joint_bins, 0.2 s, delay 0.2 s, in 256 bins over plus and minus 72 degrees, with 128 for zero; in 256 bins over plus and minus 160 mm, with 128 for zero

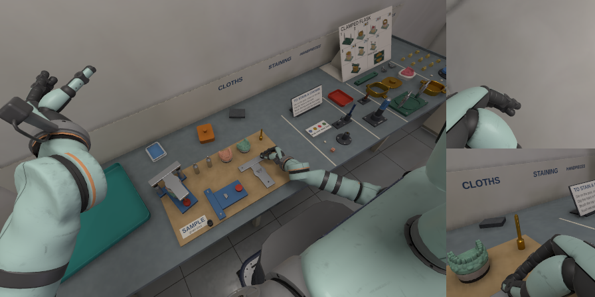R joints 1 15 -31 96 -23 -50 137, 461 -139 41, 62 51 -59, 64 -77 1, 0, tips 18 33 104, 14 43 104, 6 37 62. L joints 25 90 11 129 -153 60 -32, 456 316 644, 75 -64 18, -66 -73 19, 81, tips 13 10 103, 18 -89 104, 3 -89 105. Torso joints 395. Base. Camera 63 234 827, 54 -25 -80, -50 -86 -8

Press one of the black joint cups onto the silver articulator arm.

128 128 128 128 128 128 128 20 127 128 128 128 130 128 128 128 128 128 128 128 128 128 128 128 255 128 128 128 128 128 128 128 128 128 128 128 128 128
